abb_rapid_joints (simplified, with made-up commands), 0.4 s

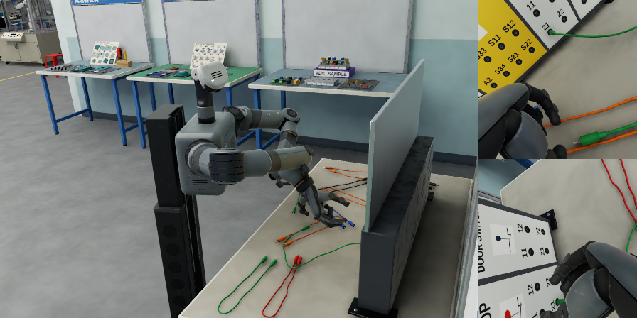R joints 93 85 -92 130 -129 76 53, 543 -237 203, 97 4 -23, -17 -55 -82, 36, tips 17 21 124, 26 73 125, 6 73 125, -13 40 67. L joints 64 55 -92 133 23 -67 85, 437 -1 39, 0 1 -100, -91 42 1, 15, tips 18 -25 108, 26 -68 109, 6 -44 75, -13 -40 67. Torso joints 661. Base. Camera 492 -1497 921, -20 90 -39, 98 19 -6
T_ROB_R: MoveAbsJ [93.4,84.6,-92.3,130.1,-129.1,76.1,52.7], v10, fine, tool0;
T_ROB_R: g_MoveTo 36.2;
T_ROB_R: Set_thumb [17.1,20.6,123.5];
T_ROB_R: Set_index [25.9,73.0,124.9];
T_ROB_R: Set_middle [5.6,73.4,124.8];
T_ROB_R: Set_ring [-13.1,40.1,66.8];
T_ROB_L: MoveAbsJ [64.3,54.6,-92.3,133.2,22.6,-66.5,84.9], v10, fine, tool0;
T_ROB_L: g_MoveTo 14.5;
T_ROB_L: Set_thumb [17.6,-24.9,107.8];
T_ROB_L: Set_index [25.9,-67.7,109.2];
T_ROB_L: Set_middle [5.6,-44.3,75.1];
T_ROB_L: Set_ring [-13.1,-40.3,66.6];
Set_torso [660.6];
Set_base [0.0,0.0,0.0];

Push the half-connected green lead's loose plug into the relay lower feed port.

T_ROB_R: MoveAbsJ [93.4,84.6,-92.3,130.0,-129.1,76.0,52.6], v10, fine, tool0;
T_ROB_R: Set_thumb [17.0,20.6,123.5];
T_ROB_R: Set_index [26.0,72.8,124.8];
T_ROB_R: Set_middle [5.6,73.3,124.8];
T_ROB_R: Set_ring [-13.2,40.1,66.3];
T_ROB_L: MoveAbsJ [61.6,50.2,-94.1,130.4,18.2,-68.0,87.2], v80, fine, tool0;
T_ROB_L: g_MoveTo 14.8;
T_ROB_L: Set_thumb [17.5,-24.9,107.8];
T_ROB_L: Set_index [25.6,-67.9,109.3];
T_ROB_L: Set_middle [5.6,-44.3,74.3];
T_ROB_L: Set_ring [-13.2,-40.5,66.4];
